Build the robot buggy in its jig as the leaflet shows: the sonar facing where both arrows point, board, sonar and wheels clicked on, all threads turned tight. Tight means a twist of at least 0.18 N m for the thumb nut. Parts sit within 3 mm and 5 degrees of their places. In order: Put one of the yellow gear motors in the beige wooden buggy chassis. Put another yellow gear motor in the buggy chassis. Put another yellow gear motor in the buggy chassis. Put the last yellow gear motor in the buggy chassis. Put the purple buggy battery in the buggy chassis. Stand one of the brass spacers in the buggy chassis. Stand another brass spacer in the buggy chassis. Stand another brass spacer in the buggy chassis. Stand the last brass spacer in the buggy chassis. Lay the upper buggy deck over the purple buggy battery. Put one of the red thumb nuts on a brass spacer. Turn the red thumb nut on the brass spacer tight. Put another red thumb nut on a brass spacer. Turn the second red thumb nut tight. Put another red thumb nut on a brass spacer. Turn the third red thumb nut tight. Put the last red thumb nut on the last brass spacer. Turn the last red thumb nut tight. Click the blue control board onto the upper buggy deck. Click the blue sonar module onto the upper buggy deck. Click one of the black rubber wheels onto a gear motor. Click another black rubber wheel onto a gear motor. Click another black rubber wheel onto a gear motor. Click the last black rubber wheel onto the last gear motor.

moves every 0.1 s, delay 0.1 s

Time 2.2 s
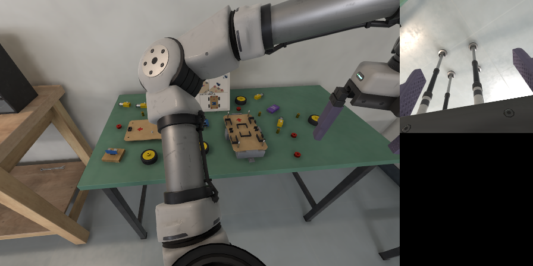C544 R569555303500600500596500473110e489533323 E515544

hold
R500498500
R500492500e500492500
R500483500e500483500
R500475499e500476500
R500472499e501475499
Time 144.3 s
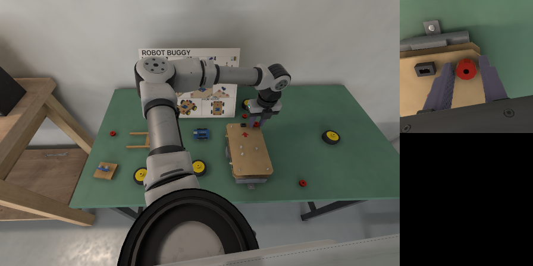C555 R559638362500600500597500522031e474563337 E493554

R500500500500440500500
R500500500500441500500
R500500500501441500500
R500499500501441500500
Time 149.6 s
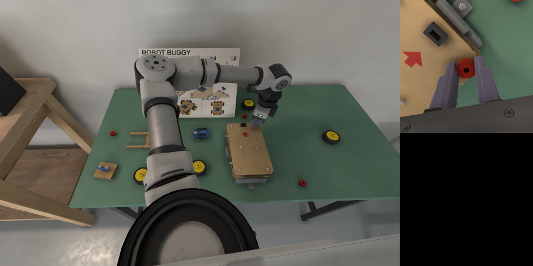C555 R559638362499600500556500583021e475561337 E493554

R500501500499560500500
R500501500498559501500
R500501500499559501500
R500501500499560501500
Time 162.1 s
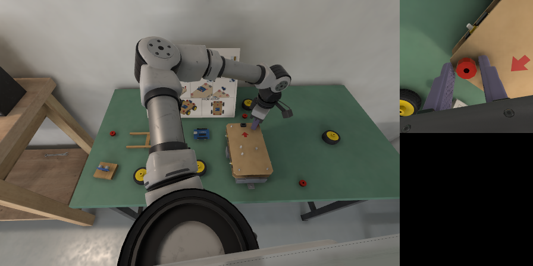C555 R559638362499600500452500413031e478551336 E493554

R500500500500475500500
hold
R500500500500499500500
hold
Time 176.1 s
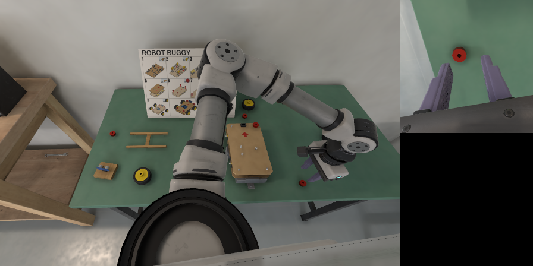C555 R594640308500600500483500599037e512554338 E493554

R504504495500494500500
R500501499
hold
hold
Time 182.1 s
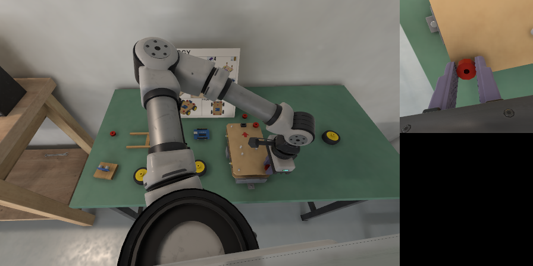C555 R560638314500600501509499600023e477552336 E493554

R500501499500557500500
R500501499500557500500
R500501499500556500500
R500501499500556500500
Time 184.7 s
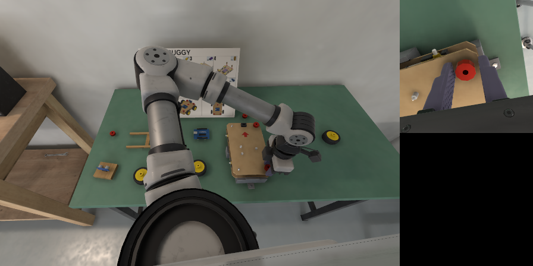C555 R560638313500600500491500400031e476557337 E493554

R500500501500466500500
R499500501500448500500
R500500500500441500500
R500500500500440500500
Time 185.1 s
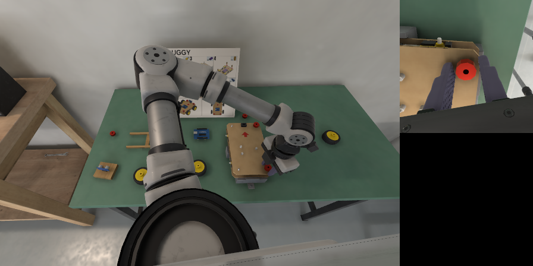C555 R560638313500600500539500408031e476556337 E493554

R500500500500441500500
R500500500500441500500
R500499500500440500500
R500499500500440500500
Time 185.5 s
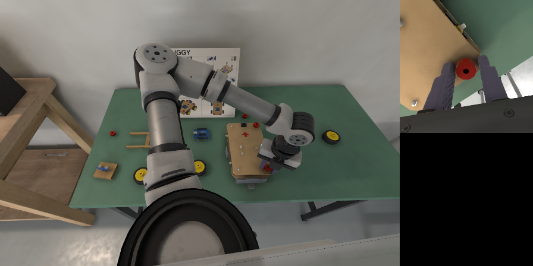C555 R560638313500600500594500466031e476555337 E493554

R500500500500440500500
R500500500500441499500
R500500500500441499500
R499500500500440500500
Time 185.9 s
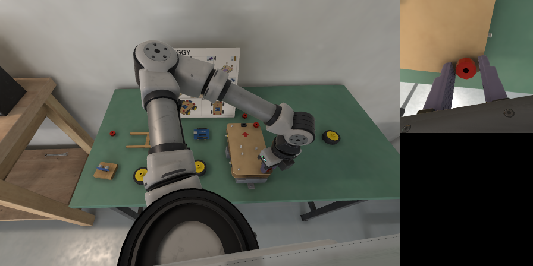C555 R560638313500600500589500546031e477554336 E493554

R500500500500440500500
R500500500500440500500
R500500500500441499500
R499500500500441500500
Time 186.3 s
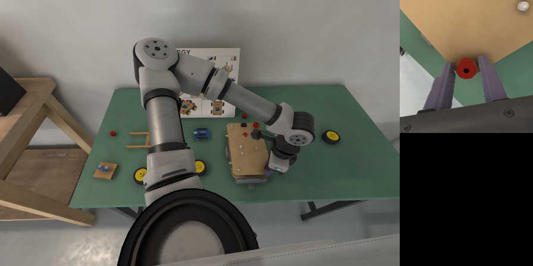C555 R560638313500600500527500596031e477552336 E493554

R499500500500441500500
R500500500500440500500
R500500500500440500500
R500500501500440500500
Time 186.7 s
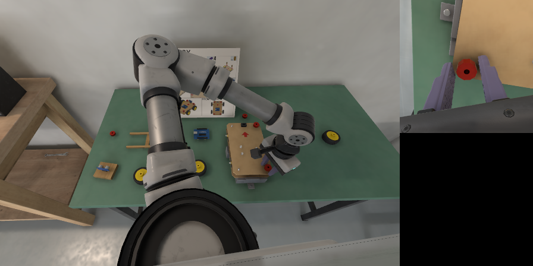C555 R560638313500600500448500585031e477551336 E493554

R500500500500441500500
R500500500500441500500e500498500
R500499500500441500500
R500499500500440500500
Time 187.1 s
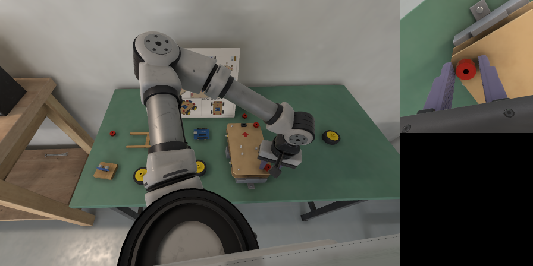C555 R560638313500600500402500521031e478549336 E493554

R500500500501440500500
R500500500501440500500
R500500500500441500500
R500500500500453500500
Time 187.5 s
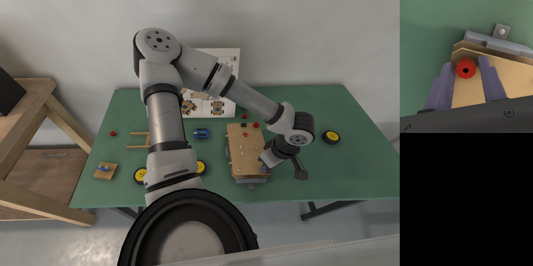C555 R560638314500600501418500442031e479547335 E493554

R500500500500474500500
hold
hold
hold
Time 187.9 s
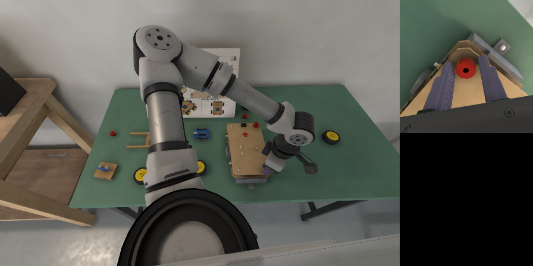C555 R560638313500600500442500419031e479546335 E493554

R500500500500501500483
hold
R500500500500500500500
hold
hold
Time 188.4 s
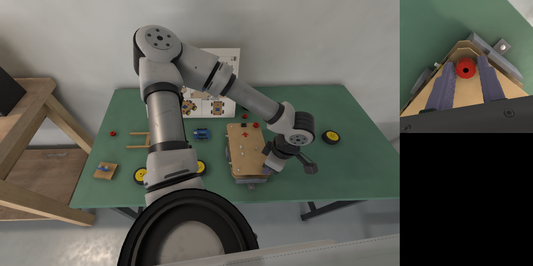C555 R560638314500600500441500419023e479546335 E493554

hold
R500500500500512500500
R500500500500534500500
R500500500500552500500
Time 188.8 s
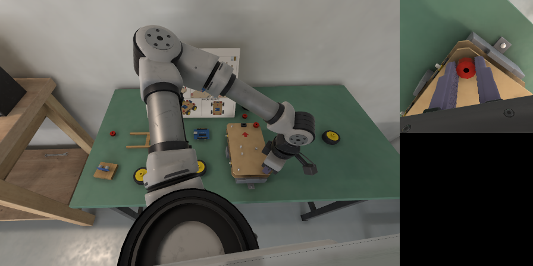C555 R560638314500600500433500426022e479546335 E493554

R500500500499559500500
R499500500499560500500
R499500500500560500490
R499501500500560500500
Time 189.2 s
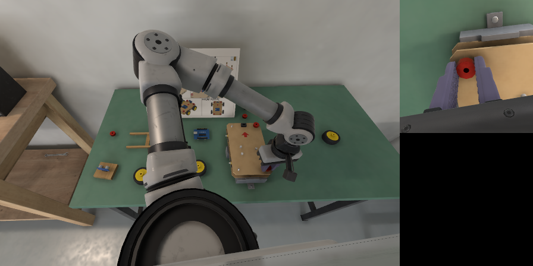C555 R560638314500600500400500496021e478548335 E493554

R499501500500560500500
R499501500500560501500
R499501500500560501500
R499501500500559500500
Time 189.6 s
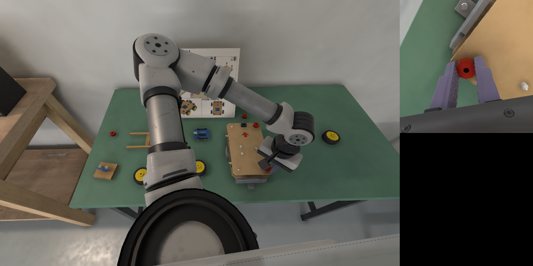C555 R560638314500600500430500571021e477550336 E493554

R499501500500559500500
R499501500500560501500
R499501500500560501500e500506501
R499501500500560501500
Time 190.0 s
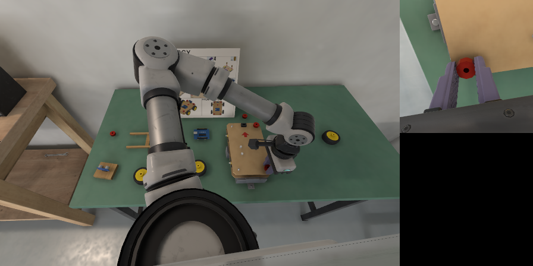C555 R560638314500600500504500600021e477552336 E493554

R499501500500560501500
R499501500500560501500
R499501500500560501500
R499501500500560501500
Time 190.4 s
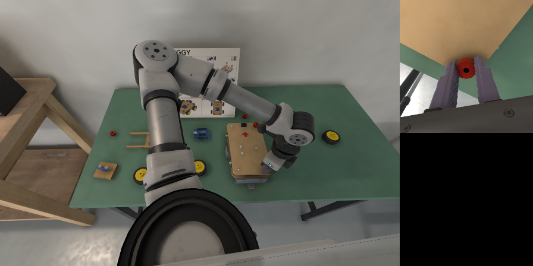C555 R560638314500600500576500565021e476553336 E493554

R499501500500560501500
R499501500500560501500
R499501500500560501500
R499501500500559501500
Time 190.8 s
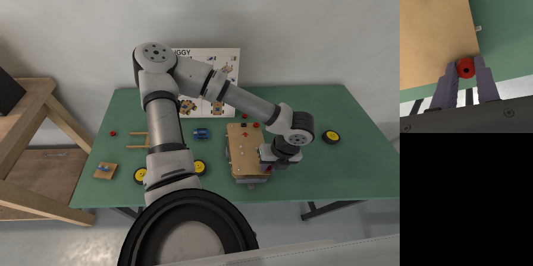C555 R560638313500600500599500488021e476555336 E493554

R499501500500559501500
R500501500500560501500
R500501500500560501500
R500501500500560501500
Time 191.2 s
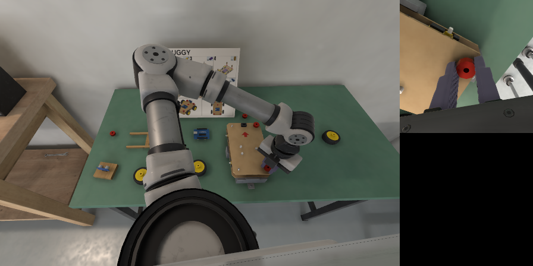C555 R560638314500600500559500419021e476556337 E493554

R500501500500560500500
R500501500500548500500
R500501500500526500500
hold
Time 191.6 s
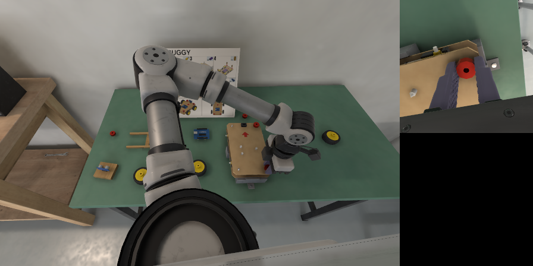C555 R560638314500600500492500400021e476556337 E493554

hold
hold
R500501500500500500510
hold
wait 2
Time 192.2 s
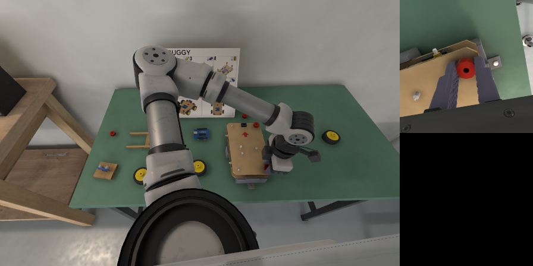C555 R560638314500600500488500401021e476557337 E493554

hold
hold
R500500500500487500500
R500500500500465500500
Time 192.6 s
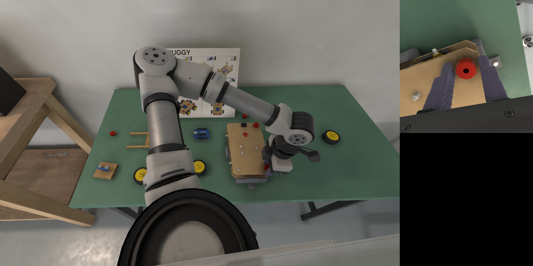C555 R560638314500600500489500401031e476557337 E493554

R500500500500448500500
R500500500501441500500
R500500500500440500500
R500500500500440500500e500501500
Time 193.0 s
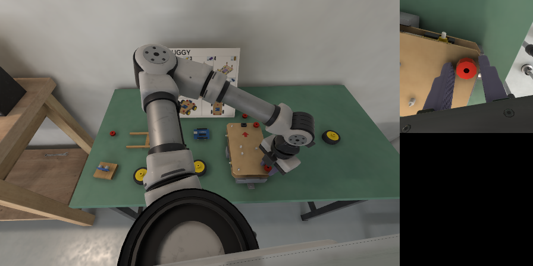C555 R560638314500600501556501417031e476556337 E493554

R500500500500440500500
R500500500500441500500
R500500500500441500500
R500500500500440500500
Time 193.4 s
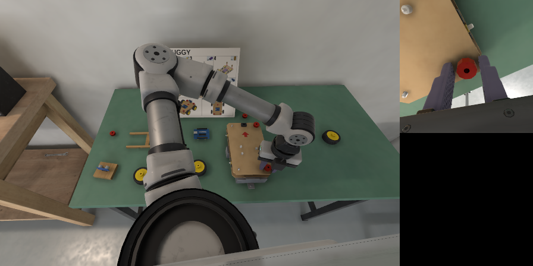C555 R560638313500600500599500484031e476555337 E493554

R500500500500440500500
R500500500500440500500
R500500500500440500500
R500500500501440500500
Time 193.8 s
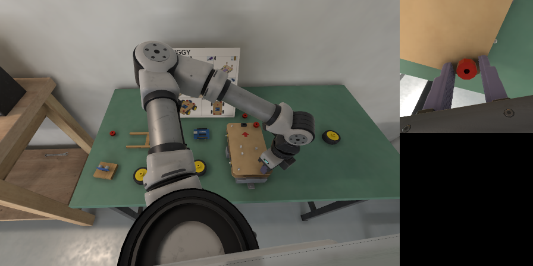C555 R560638314499600500579500562031e476554336 E493554

R500500500501440500500
R500500500500440500500
R500500500500440499500
R500500500500440500500
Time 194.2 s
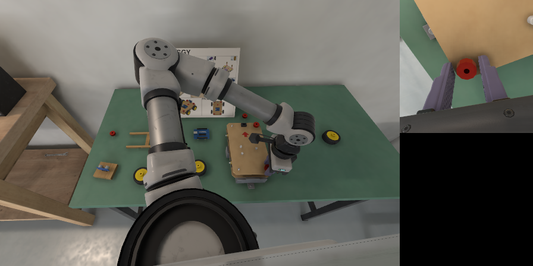C555 R560638314499600500508500600031e477552336 E493554

R500500500500441500500
R500500500500440500500e500499500
R500500500501440500500
R500500500501440500500
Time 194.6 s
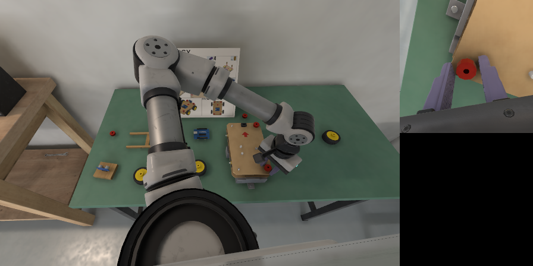C555 R560638313500600500432500573031e477551336 E493554

R500500500500441500500
R500500500500440500500
R500500500500440500500
R500500500501440500500
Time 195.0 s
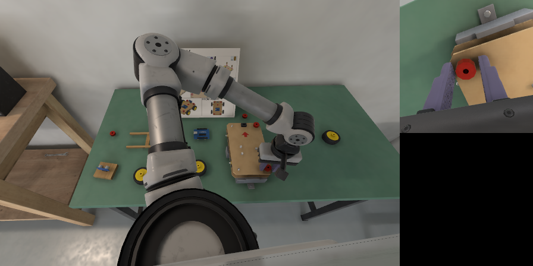C555 R560638313499600500400499500031e478550336 E493554

R500500500500440500500
R500500500500440500500
R500500500500453500500
R500500500500475500500
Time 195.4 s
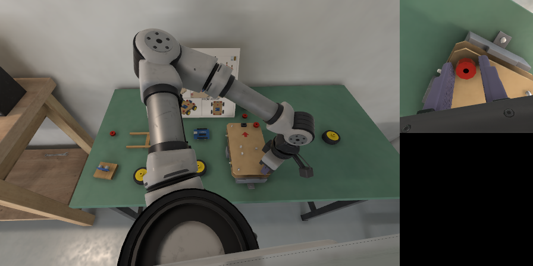C555 R560638314500600500432500427031e478548335 E493554

hold
R500500500500499500500
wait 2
R500500500500500500482
hold
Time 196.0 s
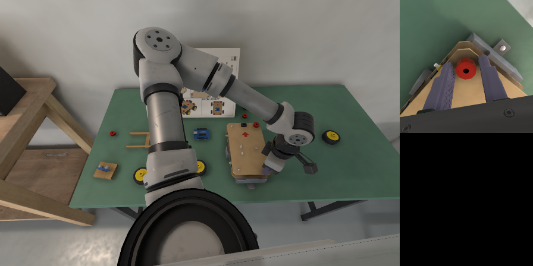C555 R560638313500600500442500419031e479547335 E493554

hold
hold
R500500500500504500500
R500500500500523500500
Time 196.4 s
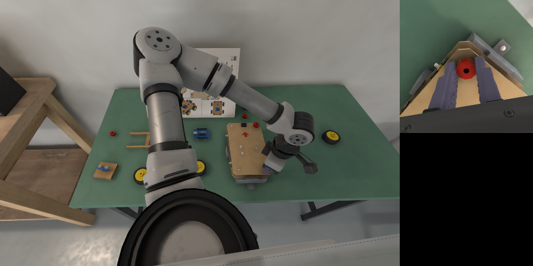C555 R560638313500600500442500419023e479547335 E493554

R500500500500544500500
R500500500500557500500
R500500500500560500500
R500500500500560500500
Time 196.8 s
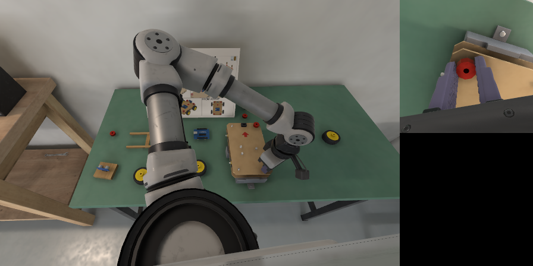C555 R560638314500600500410500456023e478548335 E493554

R500500500500560500500
R500500500500560500500
R500500500500560500500
R499500500499560500500
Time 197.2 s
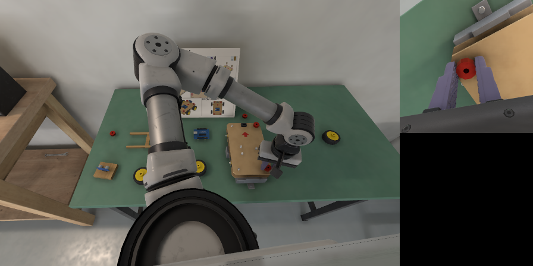C555 R560638314500600500407500536023e478550336 E493554

R499500500499560500500
R499500500500559500500
R500500500500559500500
R499500500500560500500
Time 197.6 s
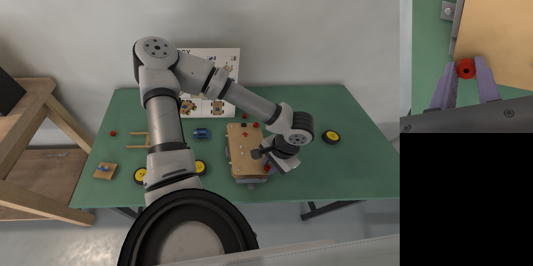C555 R560638314500600500463500593023e477552336 E493554

R499500500500560500500
R499500500499560500500
R499500500499560500500
R499500500500560500500
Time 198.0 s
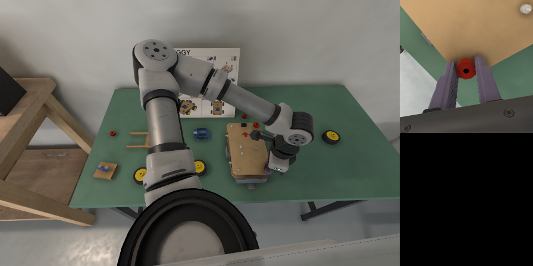C555 R560638313500600500543500590023e476553336 E493554

R499500500500560500500
R499500500500560500500
R499500500500559500500
R500500500500559500500
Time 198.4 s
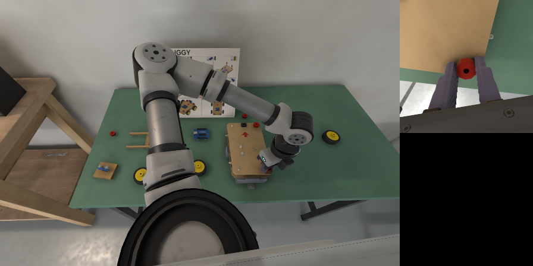C555 R560638313500600499596500529023e476555336 E493554

R500500500500560500500
R500500500500560500500
R499500500500560500500
R500500500500560500500
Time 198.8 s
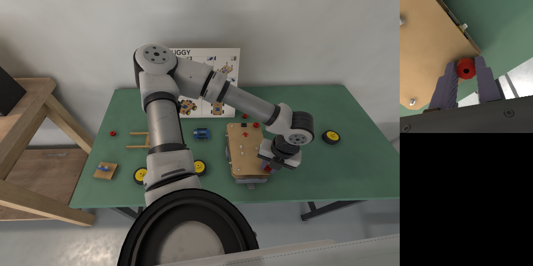C555 R560638313500600499587500450023e476556337 E493554

R500500500500560500500
R500500500500560500500
R500500500500556500500
R500500500500537500500
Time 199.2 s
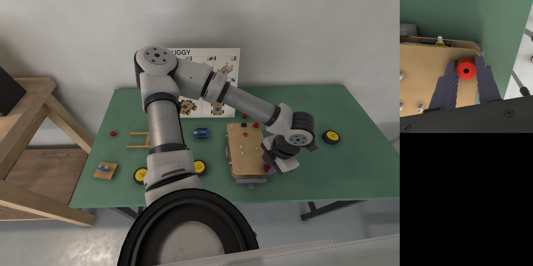C555 R560638314499600500522500403023e476557337 E493554

R500500500500516500500
hold
hold
R500500500500500500510
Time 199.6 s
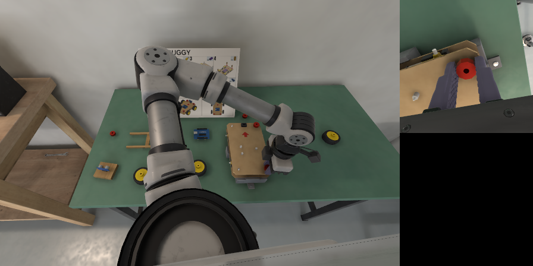C555 R560638314499600500489500401023e476557337 E493554

R500500500500500500508
hold
hold
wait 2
R500500500500496500500
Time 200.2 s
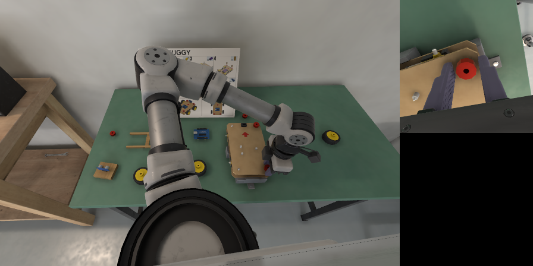C555 R560638314499600500489500401031e476557337 E493554

R500500500500477500500
R500500500500456500500
R500500500500443500500
R500500500500440500500e499501500
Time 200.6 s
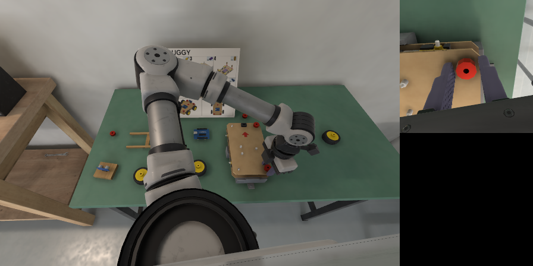C555 R560638313499600500528500404031e476557337 E493554

R500500500500440500500
R500500500500440500500
R500500500500440500500
R500500500500440500500
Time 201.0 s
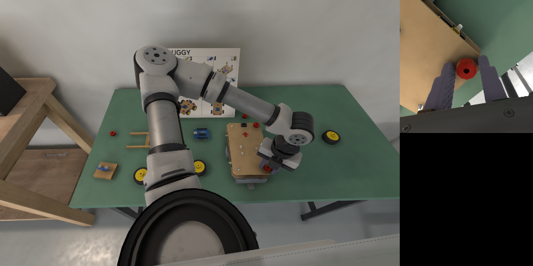C555 R560638313500600499590500456031e476556337 E493554

R500500500500441500500
R500500500500441500500
R500500500500440500500
R500500500500440500500
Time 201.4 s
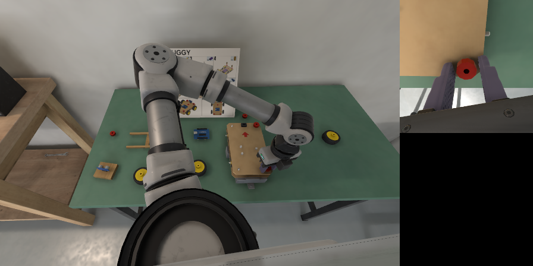C555 R560638314500600499594500535031e476555336 E493554

R500500500500440500500
R500500499500440500500
R500500499500440500500
R500500500500441500500
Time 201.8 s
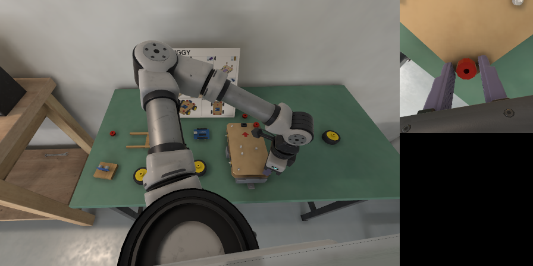C555 R560638313500600500537500593031e476554336 E493554

R500499501500441500500
R500499500500440500500
R500500500500440500500
R500500500500440500500
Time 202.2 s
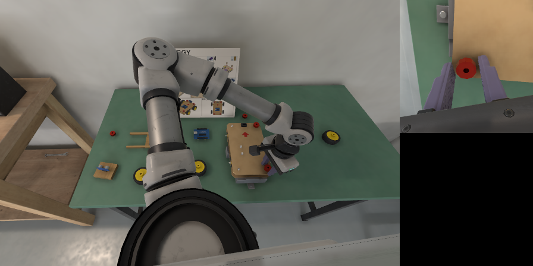C555 R560638313500600500458500591031e477552336 E493554

R500500500500440500500
R500500500500440500500
R500500500500441500500
R500500501500441500500
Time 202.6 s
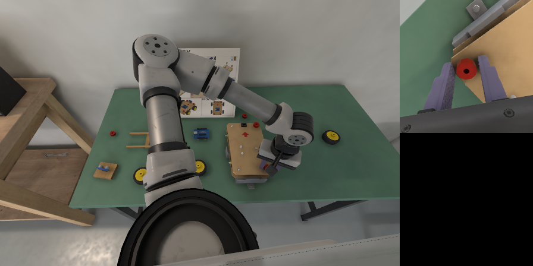C555 R560638313500600500405500530031e477550336 E493554

R500500500500440500500
R500500500500440500500
R500499500500440500500
R500499500500444500500
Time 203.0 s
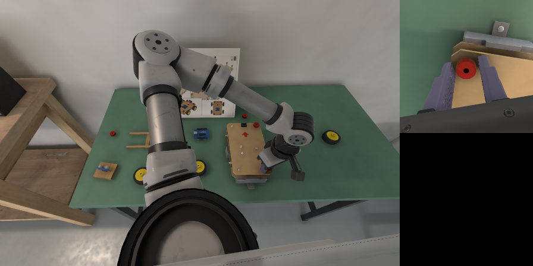C555 R560638313500600500413500451031e478548335 E493554

R500500500500463501500
hold
R500500500500497500500
hold
